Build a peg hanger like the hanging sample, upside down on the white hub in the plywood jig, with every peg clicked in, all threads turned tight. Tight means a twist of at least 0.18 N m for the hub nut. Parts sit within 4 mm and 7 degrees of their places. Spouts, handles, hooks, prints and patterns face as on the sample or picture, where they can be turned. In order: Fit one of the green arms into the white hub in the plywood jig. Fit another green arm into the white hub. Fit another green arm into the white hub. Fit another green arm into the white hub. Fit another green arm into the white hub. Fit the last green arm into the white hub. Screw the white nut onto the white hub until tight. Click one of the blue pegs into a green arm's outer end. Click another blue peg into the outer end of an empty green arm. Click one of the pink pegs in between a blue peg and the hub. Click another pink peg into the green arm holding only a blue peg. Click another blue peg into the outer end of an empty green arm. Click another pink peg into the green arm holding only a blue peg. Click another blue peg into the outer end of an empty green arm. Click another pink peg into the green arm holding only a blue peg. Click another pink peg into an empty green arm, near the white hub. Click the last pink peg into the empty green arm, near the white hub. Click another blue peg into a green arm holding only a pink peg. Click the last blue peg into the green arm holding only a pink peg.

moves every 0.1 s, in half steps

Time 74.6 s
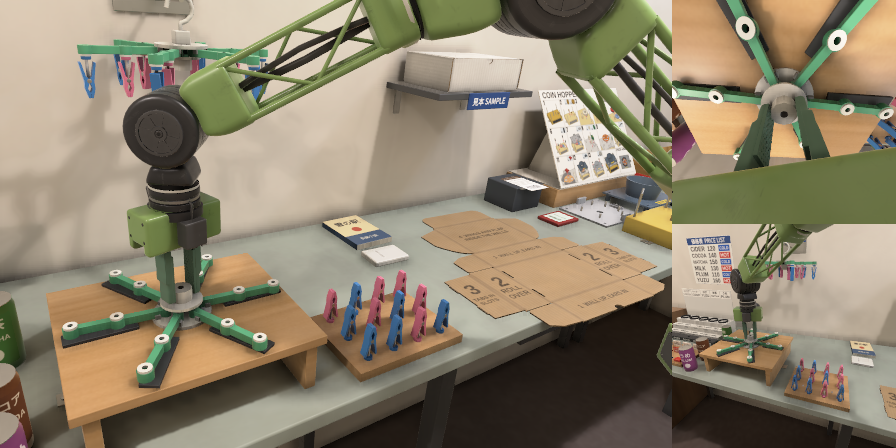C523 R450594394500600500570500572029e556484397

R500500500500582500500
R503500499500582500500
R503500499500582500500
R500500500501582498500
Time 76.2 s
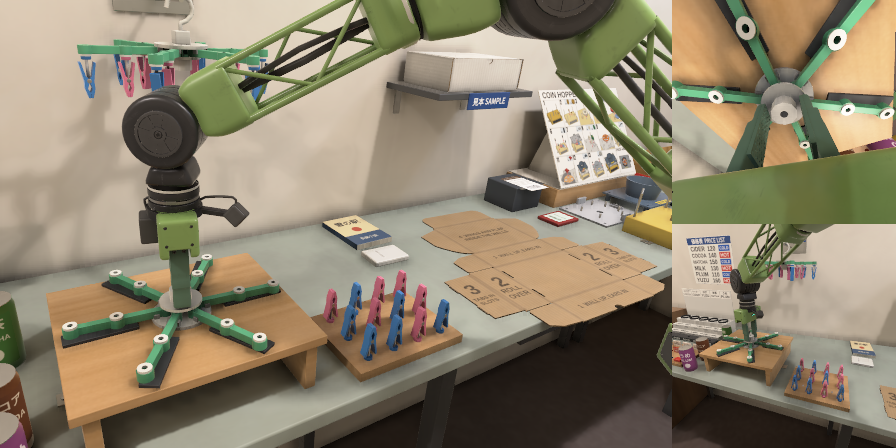C523 R450594394500600500534500406039e556484397

R500500500500494500500
R500500500500466500500
R500500500500434500500
R500500500500418500500
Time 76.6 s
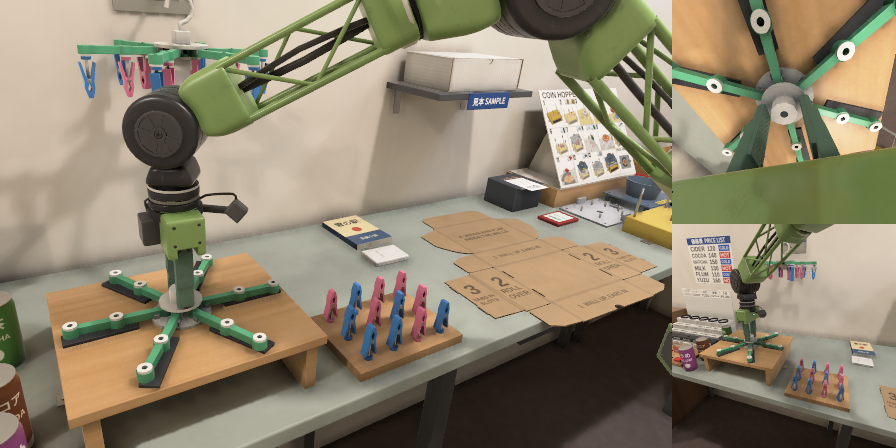C523 R450594394500600500556500417039e556484397

R500500500500416500500
R500500500500416500500
R500500500500416500500
R500500500498416499500
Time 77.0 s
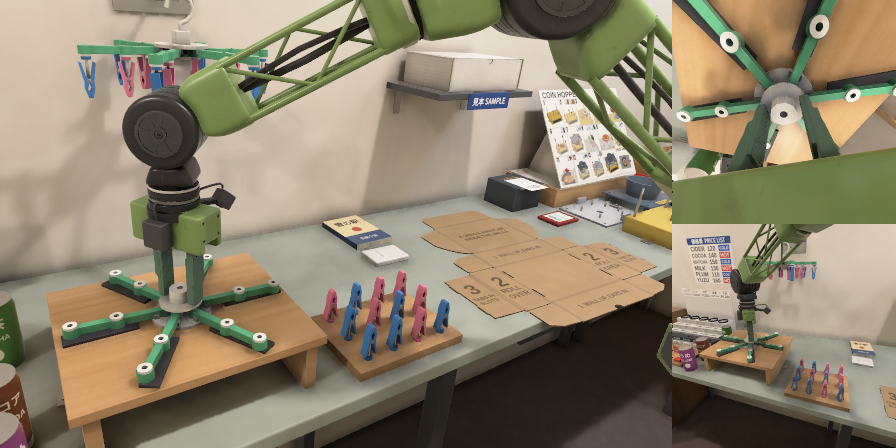C523 R450594394500600500594500466039e556484397

R500500500498416499500
R500500500500416500500
R501500498500416500500
R500500500500416500500
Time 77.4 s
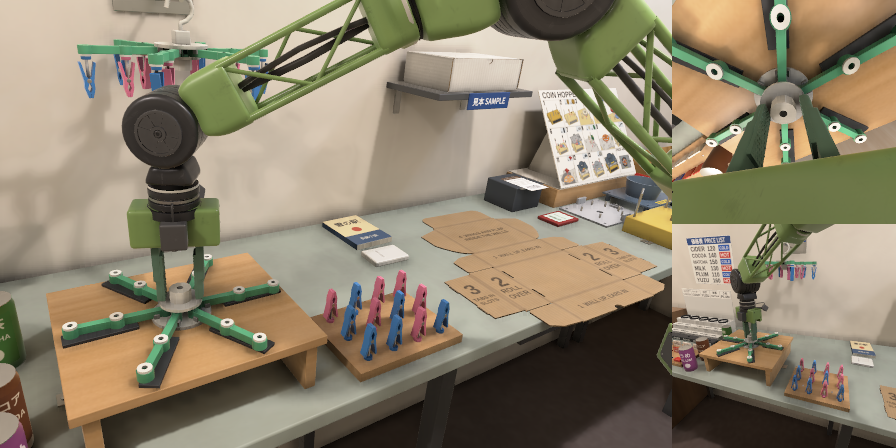C523 R450594394500600500596500528039e556484397

R500500500500416500500
R500500500500416500500
R500500500500416500500
R500500500500416500500
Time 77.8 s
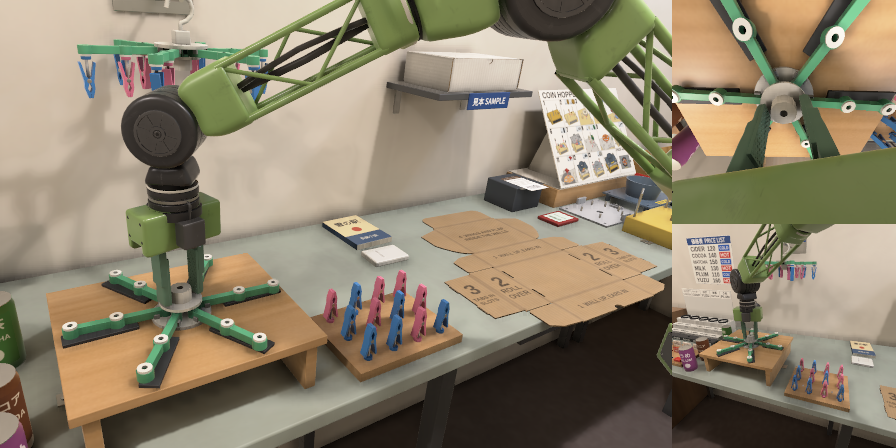C523 R450594394500600500561500579039e556484397

R500500500500418500500
R500500500500418500500
R500500500500416500500
R500500500500416500500
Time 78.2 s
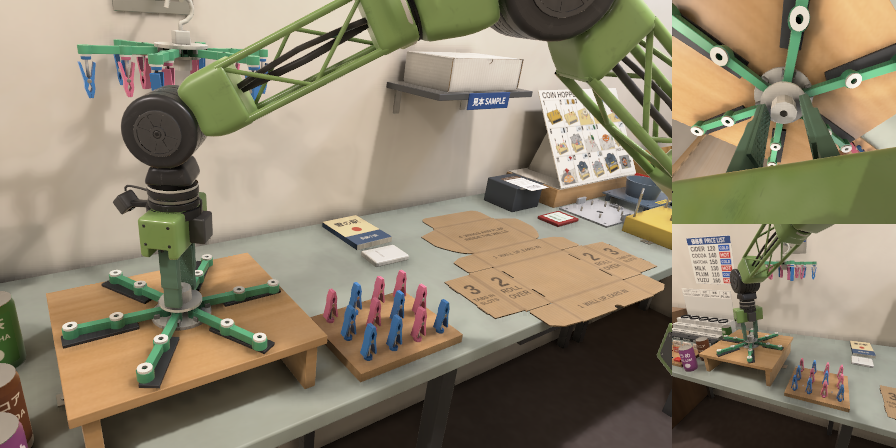C523 R450594394500600500504500600039e556484397

R500500500500416500500
R500500500500416500500
R500500500500416500500
R500500500500416500500
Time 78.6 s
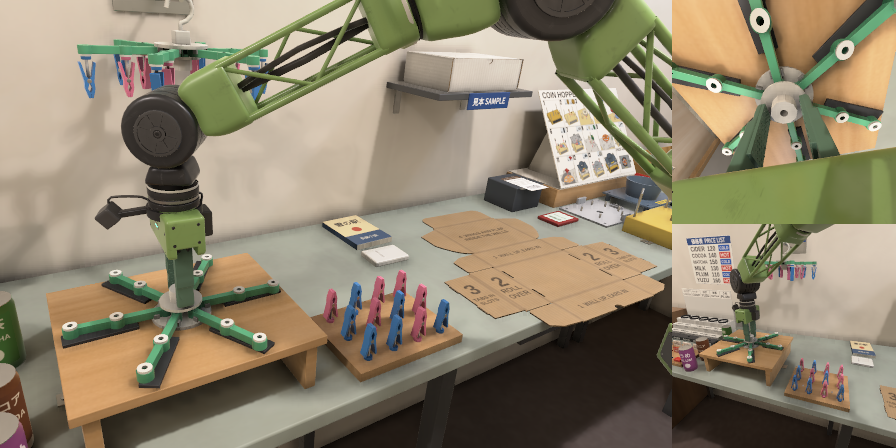C523 R450594394500600500444500583039e556484397

R500500500500416500500
R500500500500416500500
R500500500500416500500
R500500500500416500500
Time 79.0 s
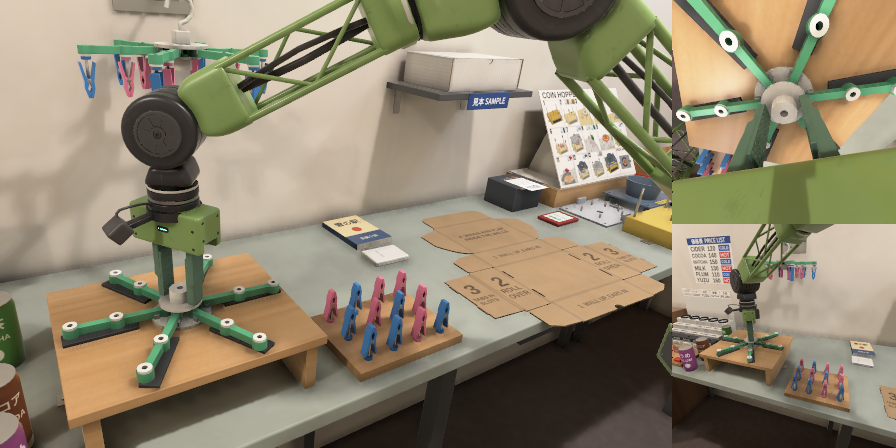C523 R450594394500600500406500534039e556484397

R500500500500416500500
R500500500500416500500
R500500500500416500500
R500500500500416500500
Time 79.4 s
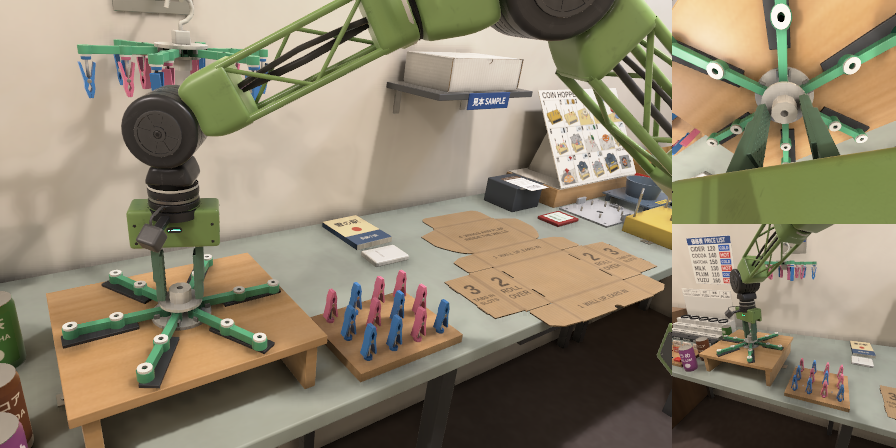C523 R450594394500600500404500472039e556484397

R500500500500416500500
R500500500500416500500
R500500500500416500500
R500500500500416500500
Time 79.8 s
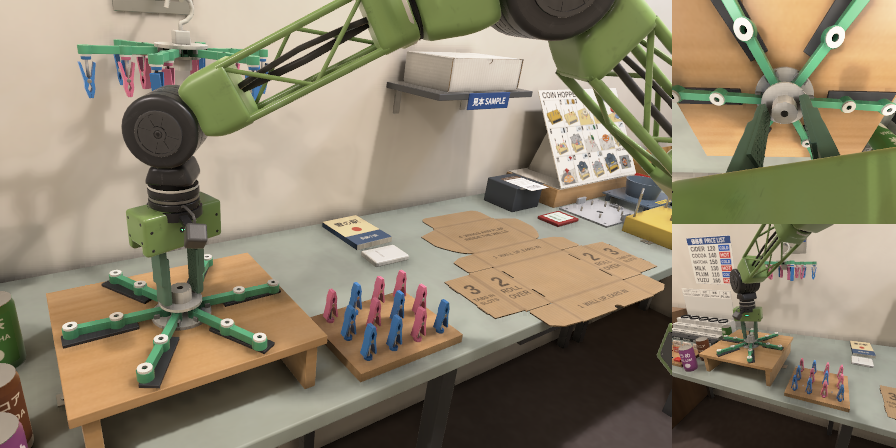C523 R450594394500600500439500421039e556484397

R500500500500422500500
R500500500500452500500
R500500500
R500500500500498500500
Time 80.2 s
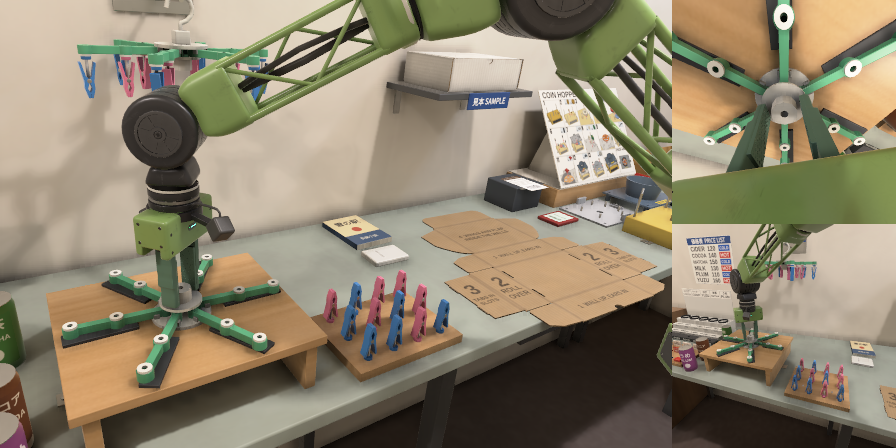C523 R450594394500600500472500404039e556484397

R500500500500500500461
R500500500
hold
hold
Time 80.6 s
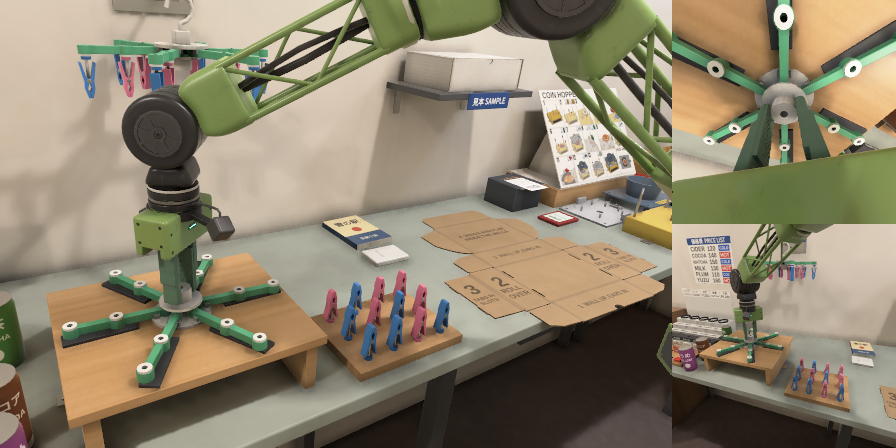C523 R450594394500600500472500404029e556484397

hold
hold
hold
hold
R500500500500534500500
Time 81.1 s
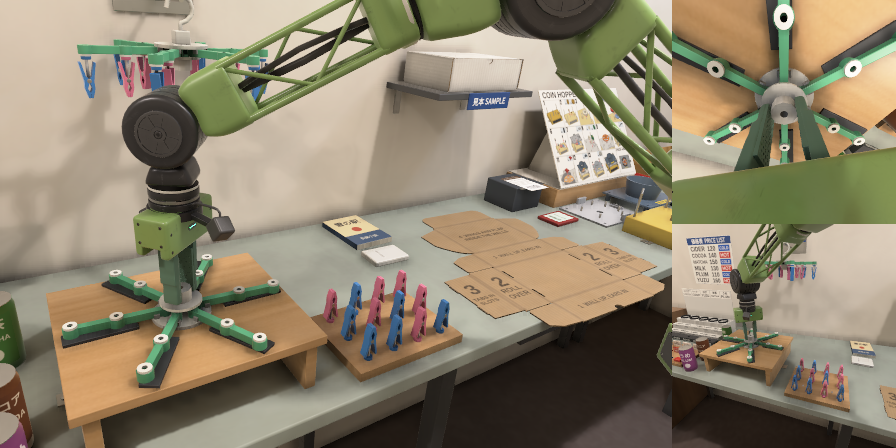C523 R450594394500600500469500405028e556484397

R500500500500568500500
R500500500500582500500
R500500500500582500500
R500500500500582500500
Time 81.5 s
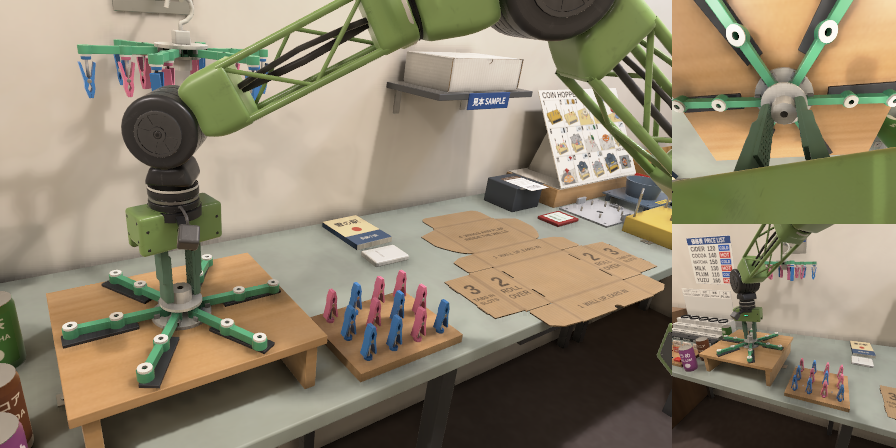C523 R450594394500600500421500439028e556484397

R500500500500582500500
R500500500500582500500
R500500500500582500500
R500500500500582500500
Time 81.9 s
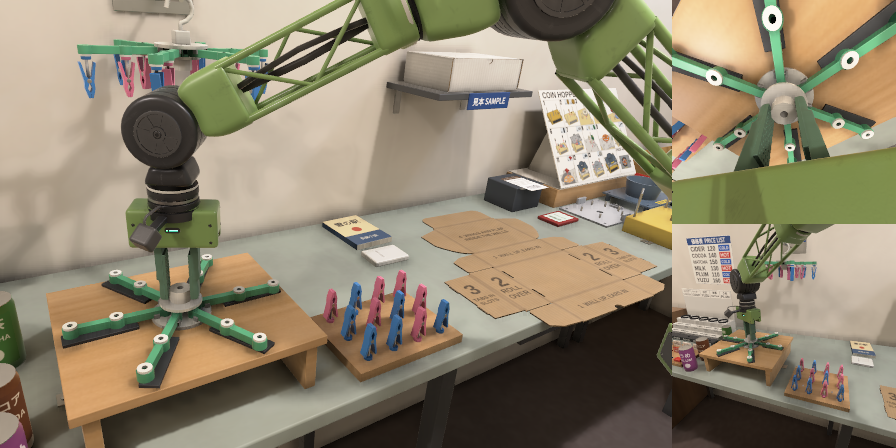C523 R450594394500600500400500496028e556484397

R502500501500582500500
R502500501500582500500
R502500501500582500500
R502500501501582498500
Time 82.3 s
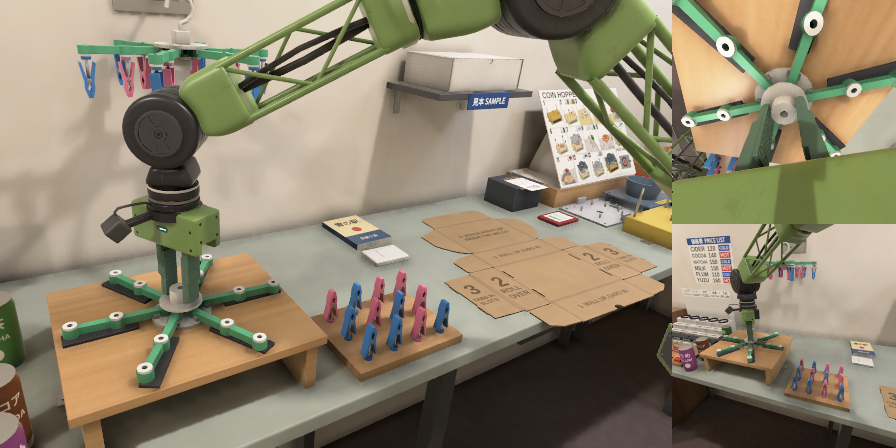C523 R450594394500600500416500554028e556483397

R502500501501582498500
R502500501501582498500
R502500501500582500500
R502500501500582500500
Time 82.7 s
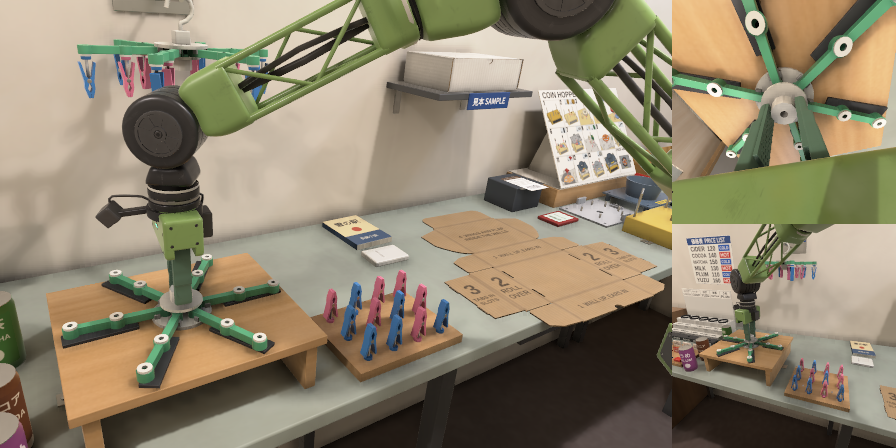C523 R450594394500600500463500593028e556484397

R502500501501582498500
R502500501501582498500
R502500501501582498500
R502500501500582500500
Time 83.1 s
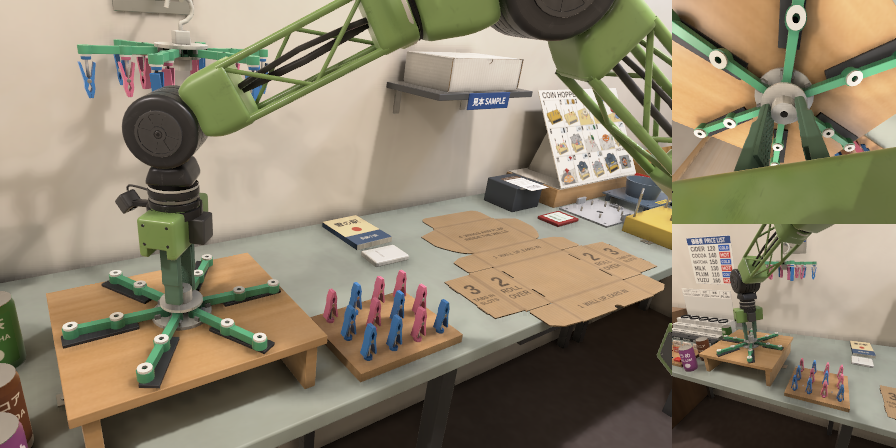C523 R450594394500600500523500597028e556484397

R500500500501582498500
R500500500501582498500
R500500500500582500500
R502500501500584500500
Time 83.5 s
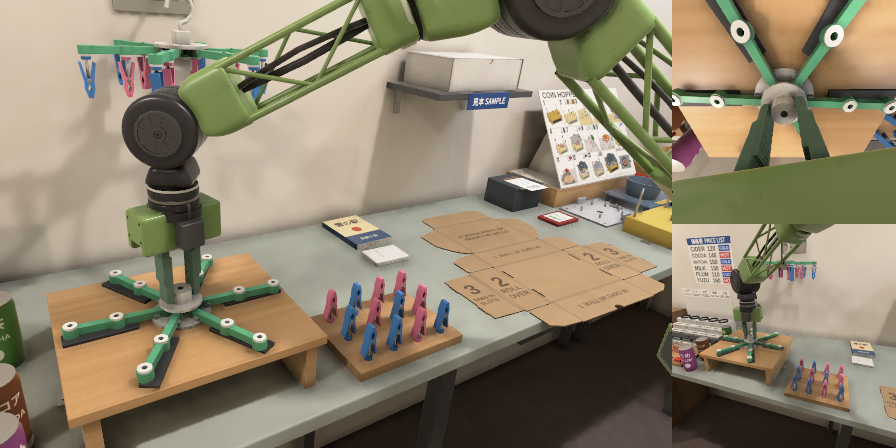C523 R450594394500600500575501566028e556484397

R502500501500584500500
R502500501501582498500
R502500501501582498500
R500500500501582498500
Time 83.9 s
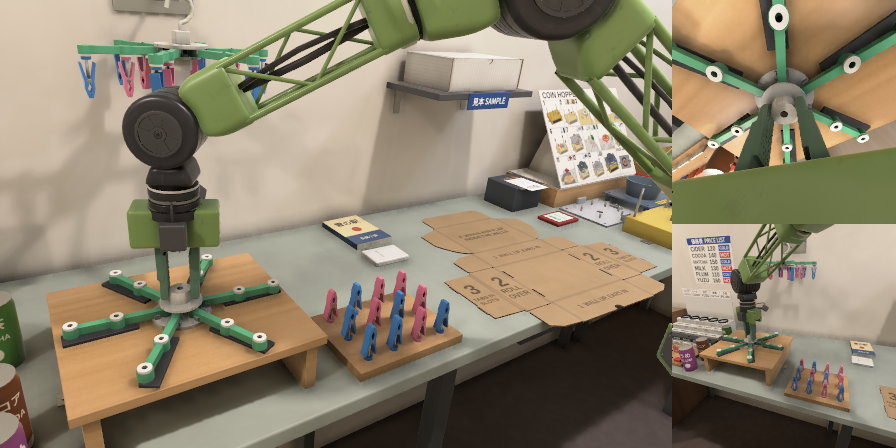C523 R450594394500600500599500511028e556484397

R500500500500582500500
R500500500500582500500
R500500500500582500500
R500500500501582498500
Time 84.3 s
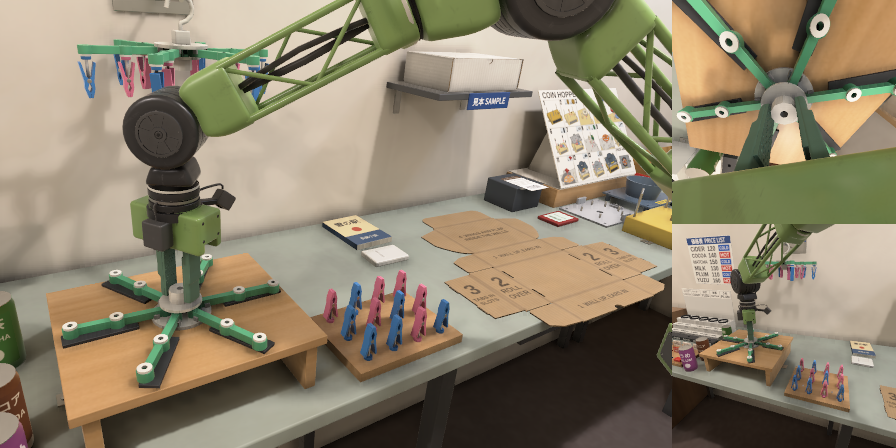C523 R450594394500600500587500451028e556484397

R502500501501582498500
R502500501500582500500
R501500498500578500500
R500500500500562500500
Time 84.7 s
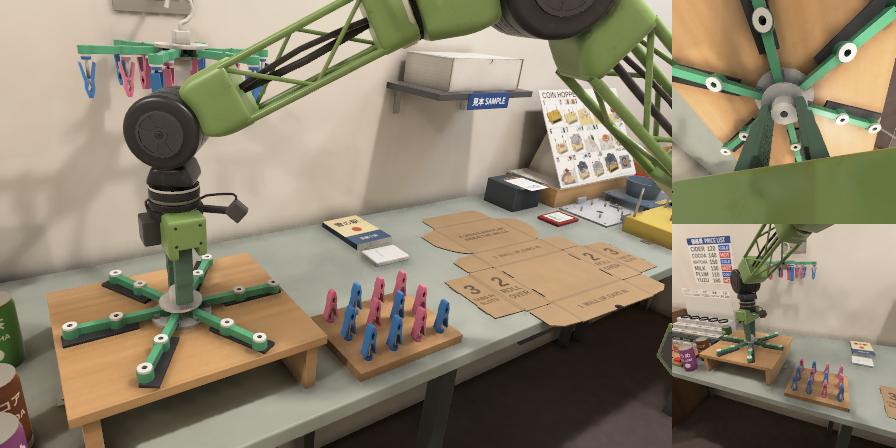C523 R450594394500600500546500411028e556484397

R500500500500542500511
R500500500500520500500
hold
hold
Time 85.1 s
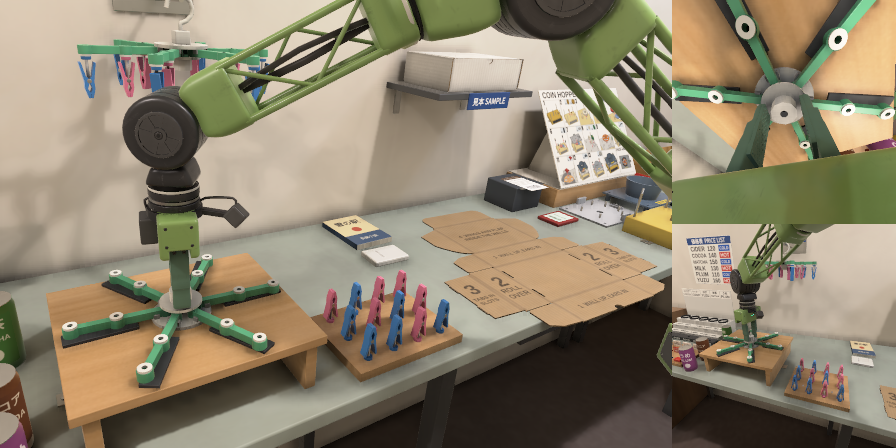C523 R450594394500600500534500406040e556484397

R500500500500494500500
R500500500500466500500
R500500500500434500500
R500500500500418500500
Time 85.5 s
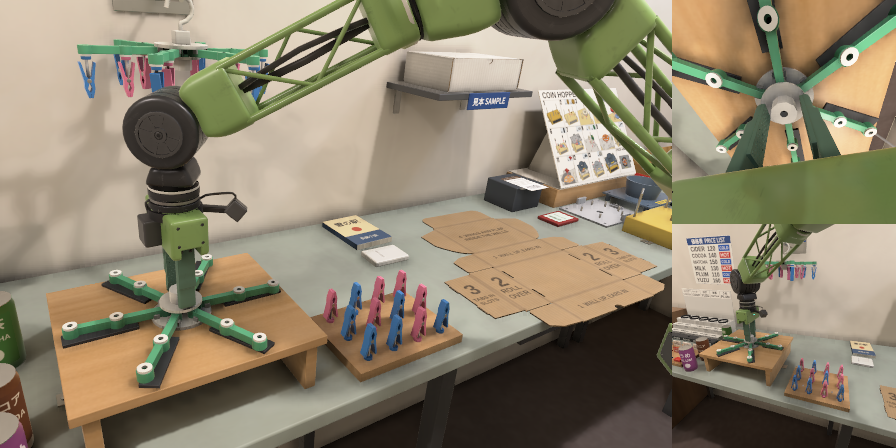C523 R450594394500600500563500422040e556484397

R500500500500416500500
R500500500500416500500
R500500500500416500500
R500500500500416500500
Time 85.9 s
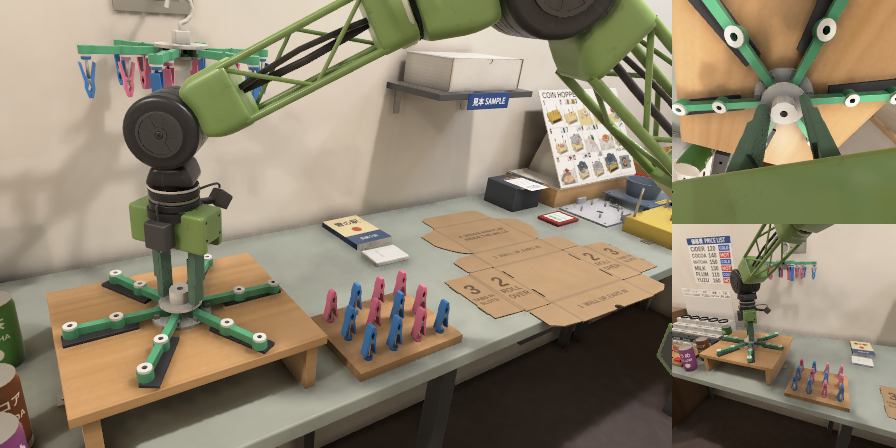C523 R450594394500600500596500474040e556484397

R500500500500416500500
R500500500500416500500
R500500500500416500500
R500500500500418500500
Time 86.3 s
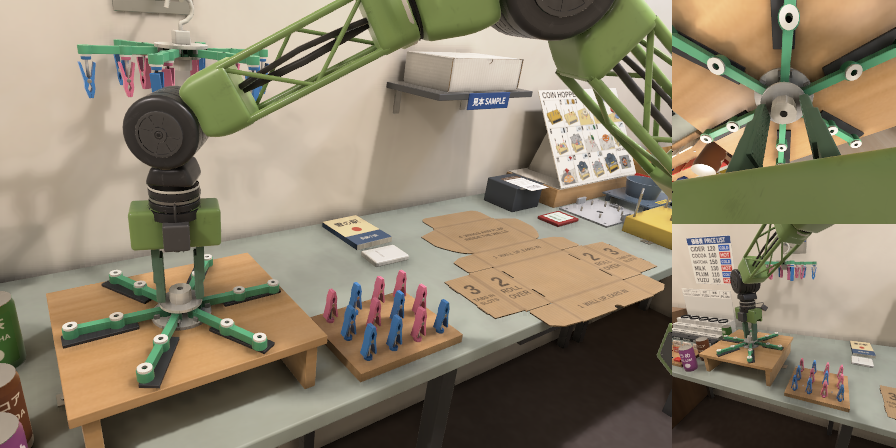C523 R450594394500600500594500535040e556484397

R500500500501418498500
R500500500501416498500
R500500500500416500500
R502500501500416500500
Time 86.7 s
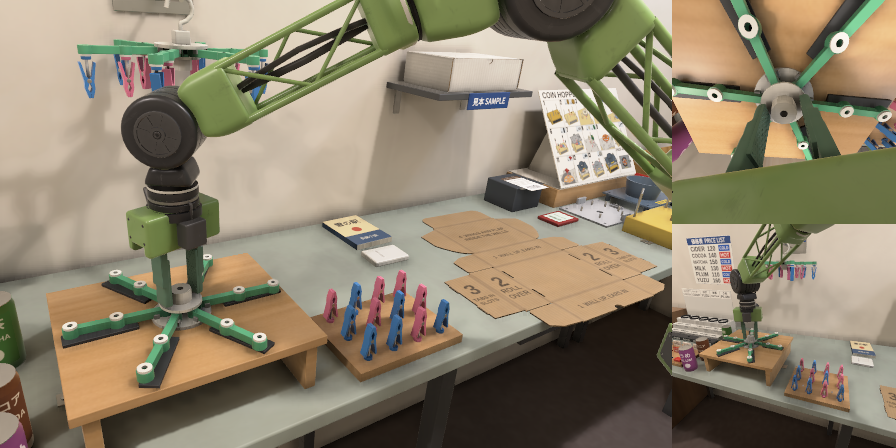C523 R450594394500600500555500583040e556484397

R502500501500416500500
R501500498500416500500
R500500500500416500500
R500500500500416500500
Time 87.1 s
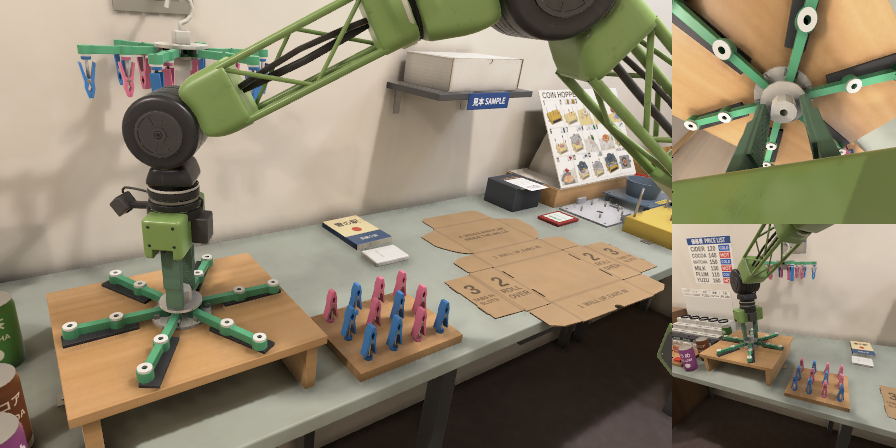C523 R450594394500600500496500600040e556484397

R500500500500416500500
R500498500500416500500
R500500500500416500500
R500502500500416500500
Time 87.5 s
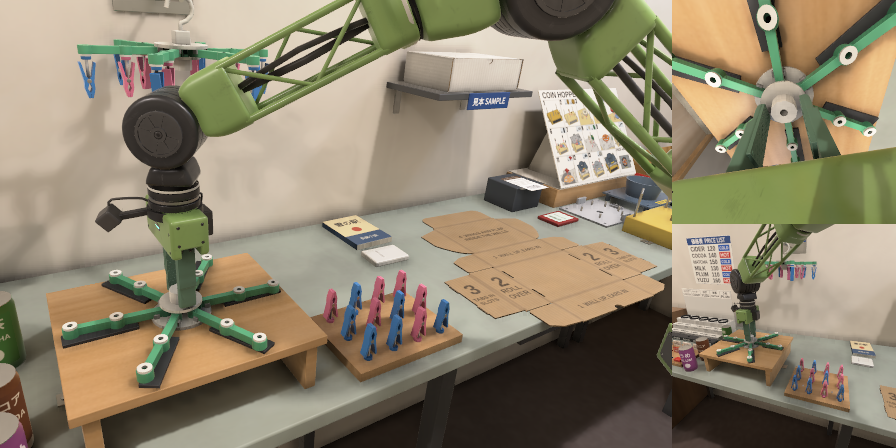C523 R450594394500600500438500578040e556484397

R500500500500416500500
R500500500500416500500
R500500500500416500500
R500500500500416500500
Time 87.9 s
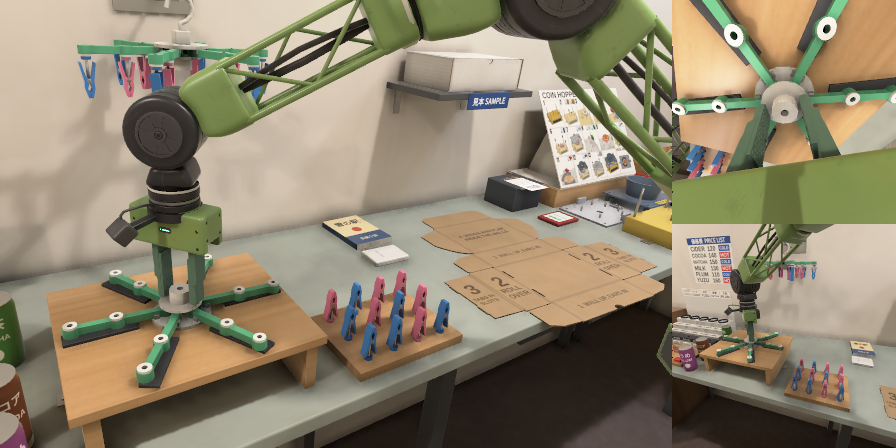C523 R450594394500600500404500526040e556484397

R500500500500416500500
R500500500500416500500
R500500500500416500500
R500500500500416500500
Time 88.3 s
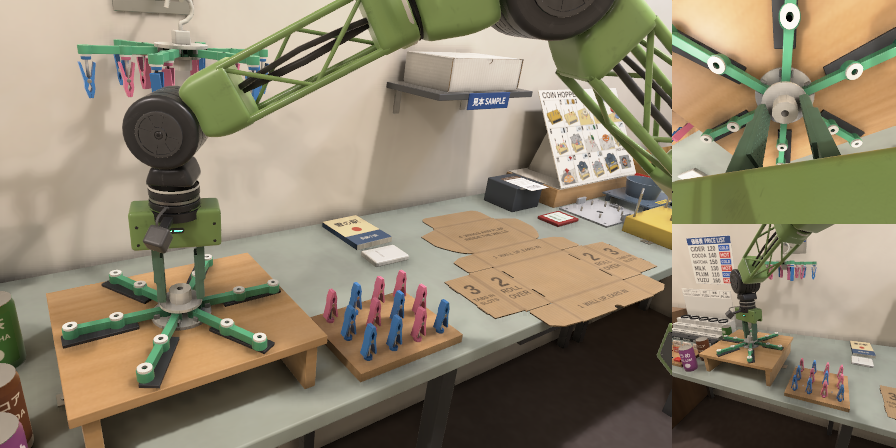C523 R450594394500600500406500465040e556484397

R500500500500416500500
R498500499500416500500
R498500499500416500500
R500500500500418500500
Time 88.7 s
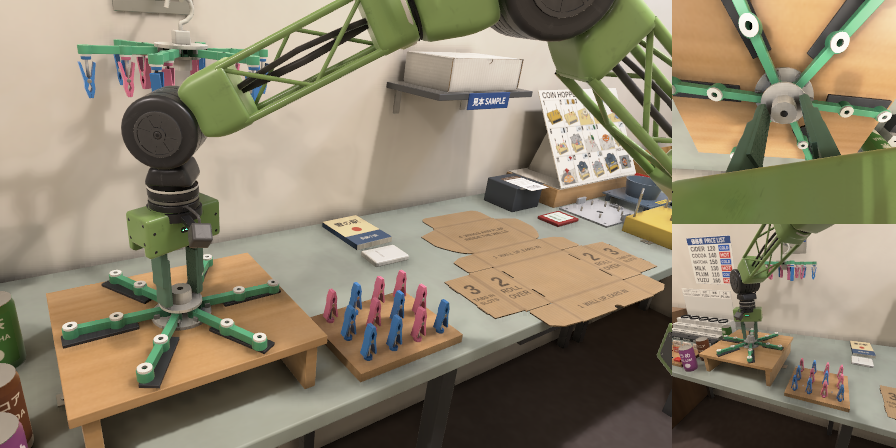C523 R450594394500600500445500416040e556484397

R502500501500422500500
R500500500500450500500
hold
hold
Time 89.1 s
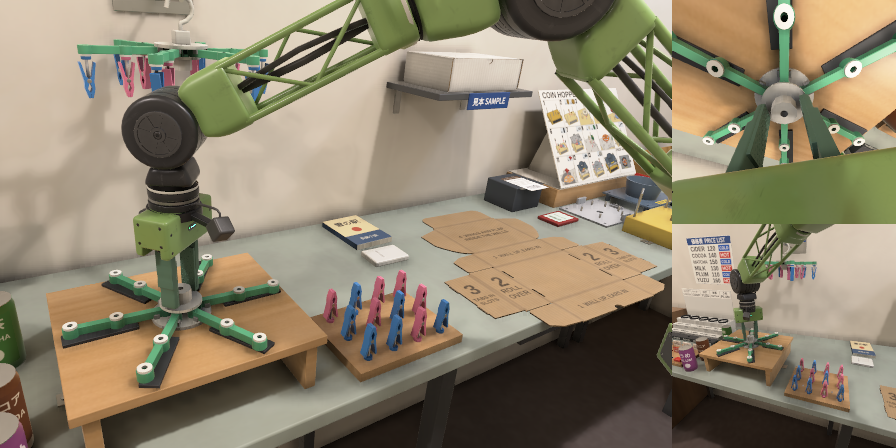C523 R450594394500600500472500404040e556484397

R500500500500500500461
hold
hold
hold
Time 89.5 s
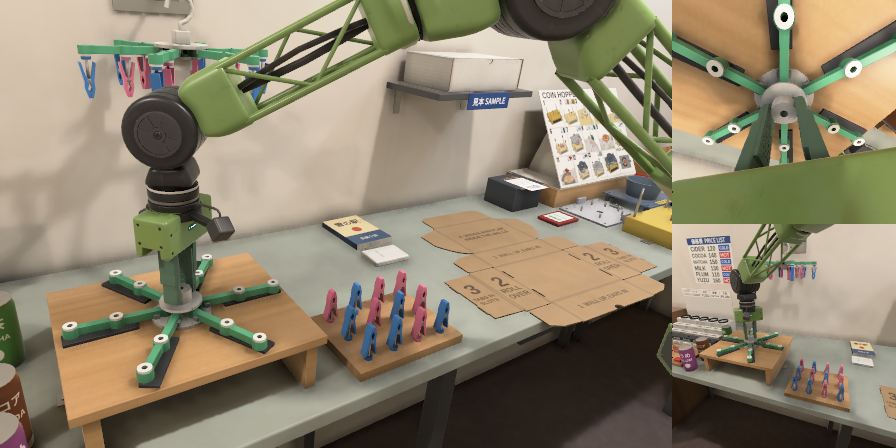C523 R450594394500600500472500404028e556484397

hold
hold
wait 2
R500500500500534500500
R500500500500568500500
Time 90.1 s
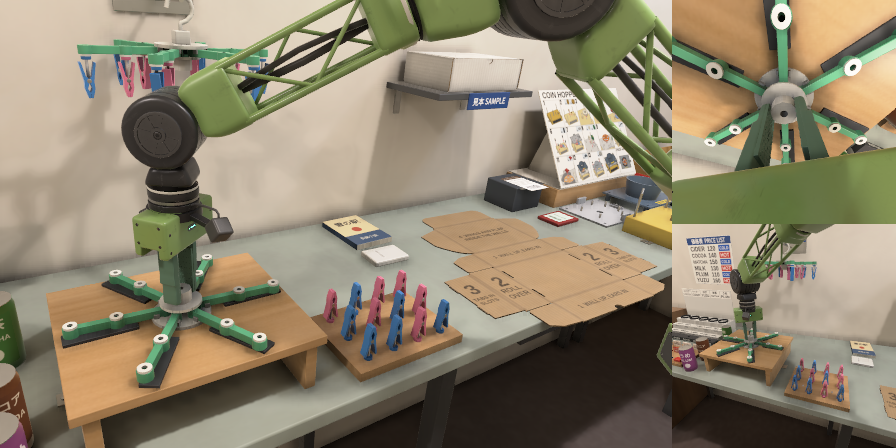C523 R450594394500600500463500407028e556484397

R500500500500582500500
R500500500500582500500
R500500500500582500500
R502500501500582500500
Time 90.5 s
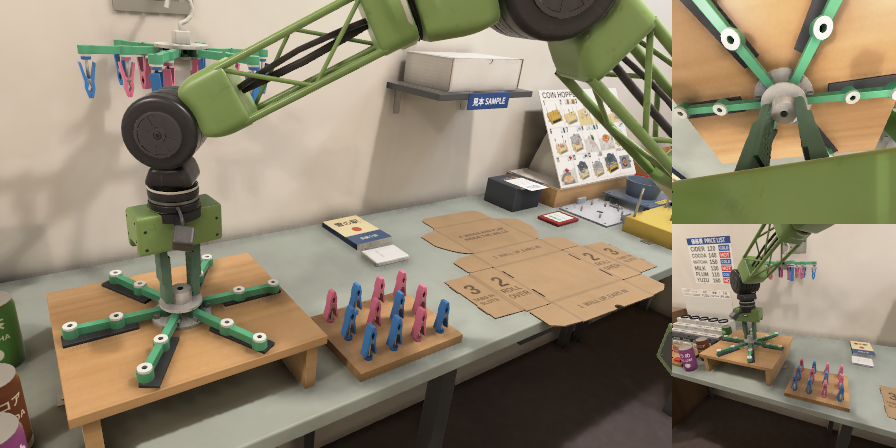C523 R450594394500600500416500445028e556484397

R502500501500582500500
R502500501500582500500
R500500500500584500500
R500500500501584498500
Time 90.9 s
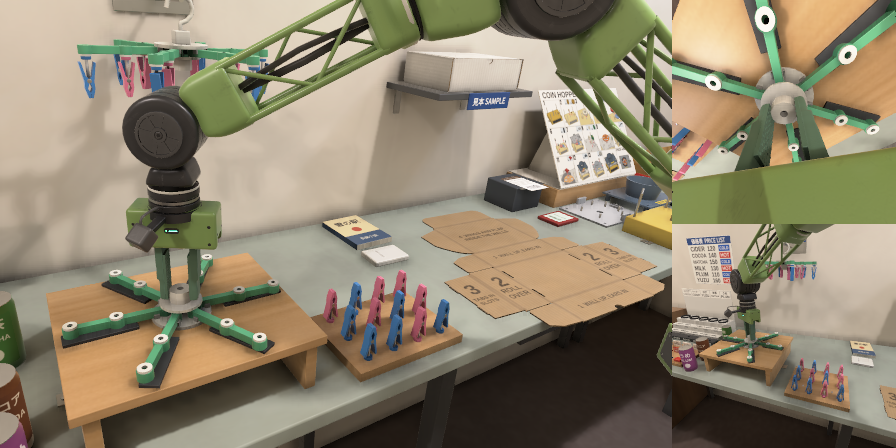C523 R450594394500600500400500504028e556484397

R502500501501582498500
R502500501500582500500
R502500501500582500500
R500500500500582500500
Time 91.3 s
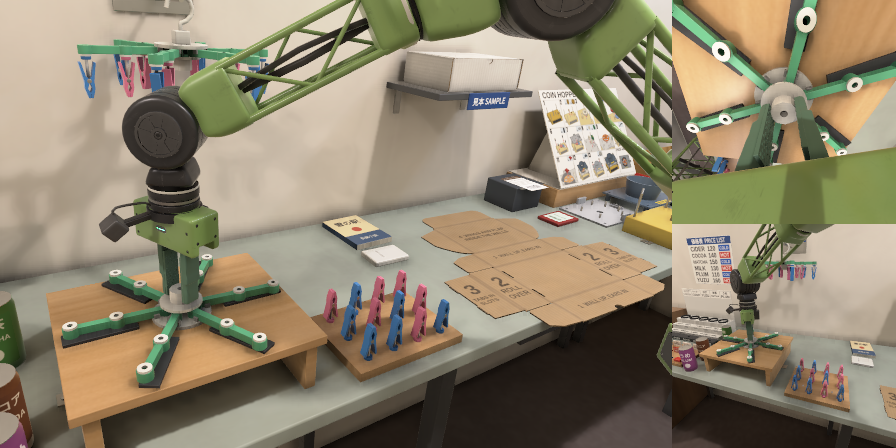C523 R450594394500600500421500561027e556484397

R500500500500582500500
R500500500500582500500
R500500500500582500500
R500500500500582500500
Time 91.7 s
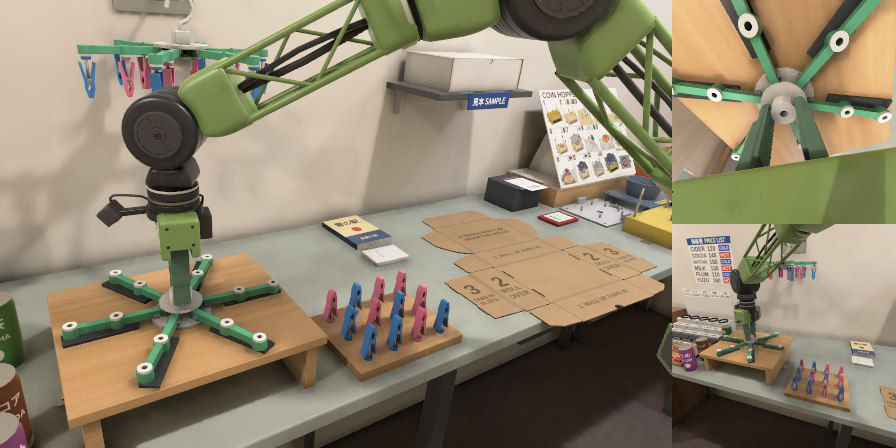C523 R450594394500600500470500595027e556484397

R500500500500582500500
R502500501500582500500
R502500501500582500500
R500500500500582500500
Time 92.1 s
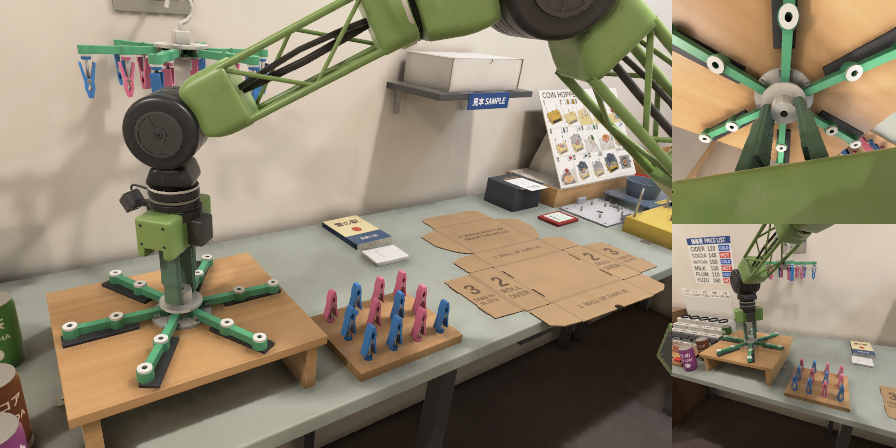C523 R450594394500600500530500595027e556484397

R500500500501582498500
R500500500501582498500
R500500500500582500500
R502500501500582500500
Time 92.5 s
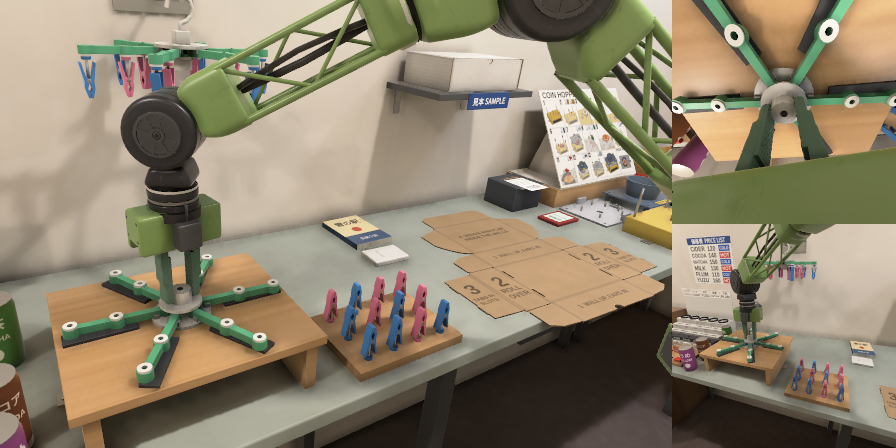C523 R450594394500600500580500560027e556484397

R502500501500582500500
R502500501500582500500
R500500500500582500500
R500500500501582498500
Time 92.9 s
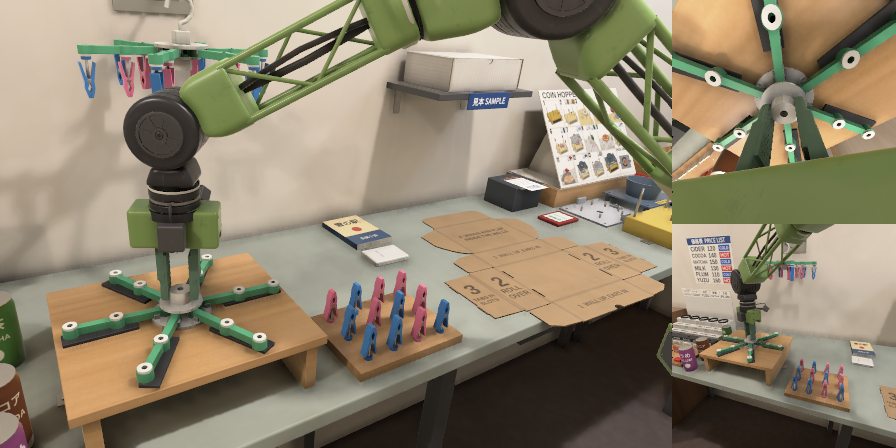C523 R450594394500600499600501503027e556484397

R500500500501584498500
R502500501500584500500
R502500501500582500500
R500500500500582500500
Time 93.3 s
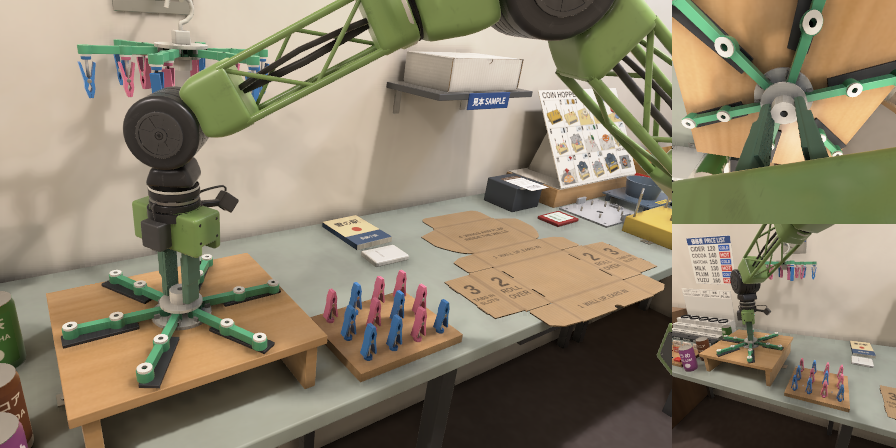C523 R450594394500600500583500445027e556484397

R500500500501582498500
R500500500500578500500
R500500500500562500500
R502500501500542500512
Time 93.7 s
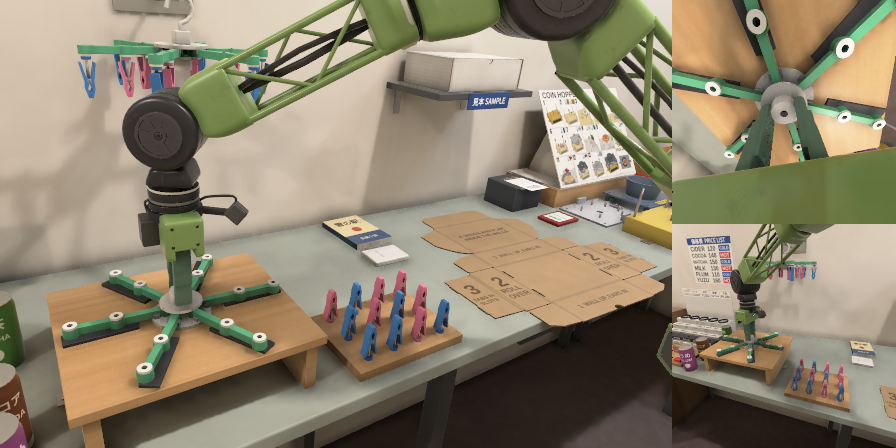C523 R450595394500600500542500409027e556484397

R500500500500520500500
R500498500500506500500
hold
R500500500500494500500
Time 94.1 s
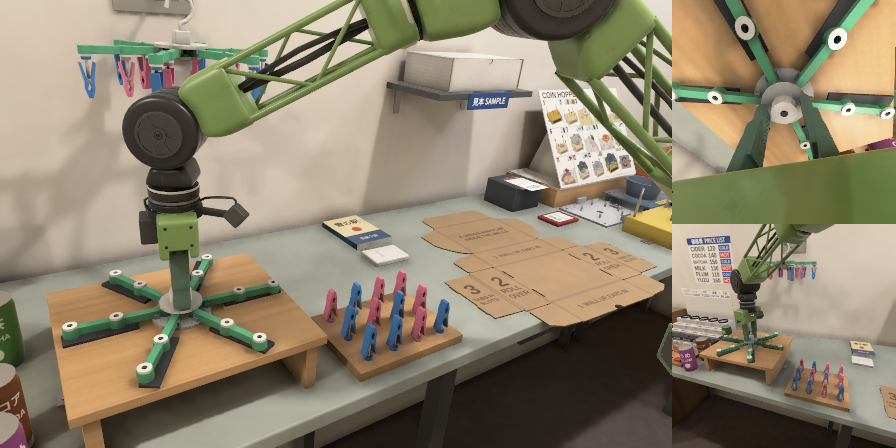C523 R450594394500600500533500406039e556484397

R500500500500464500500
R500500500500434500500
R500500500500418500500
R500500500500416500500
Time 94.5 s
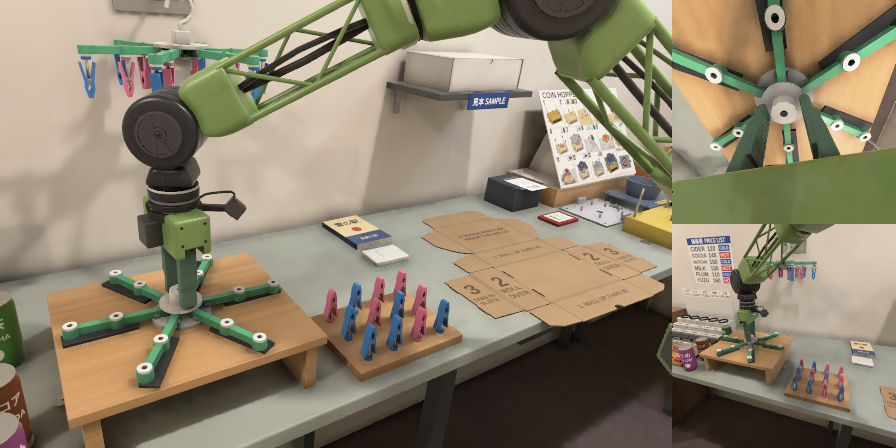C523 R450594394500600500568500427039e556484397

R500500500500416500500
R500500500500416500500
R500502500500416500500
R500500500500416500500
